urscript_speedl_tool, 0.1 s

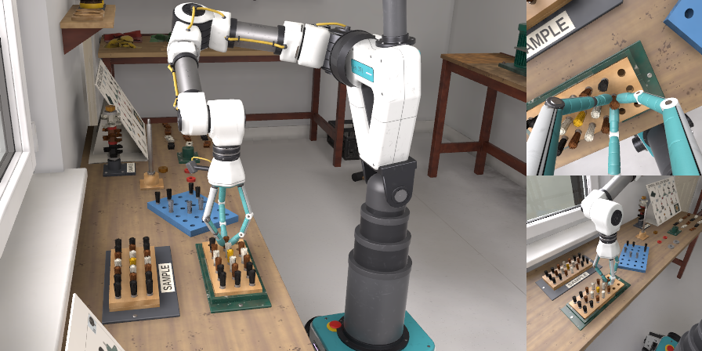R -70 647 1229, 0 100 0, 72 0 69, 9, tips 0 -10 199, 10 5 199, -10 6 199. Base. Camera 700, 1 37 93, 100 -2 0

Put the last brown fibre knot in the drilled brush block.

speedl(in_tool([-0.004, -0.004, 0.001, 0.00, 0.00, 0.00]), a=5)
rq_move(239)
set_thumb([0.000, -0.015, 0.001])
set_index([0.000, 0.000, 0.000])
set_middle([-0.005, 0.013, 0.003])
set_base([0.000, 0.000, 0.00])
